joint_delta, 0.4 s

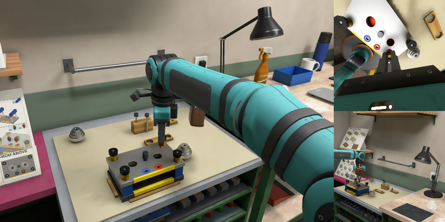R joints 26 -17 113 0 83 115, 442 -183 163, 0 -1 -100, 64 -77 1, 10. Camera 8 333 601, 56 -69 -45, -77 -64 4

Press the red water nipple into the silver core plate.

R464463556502483536490
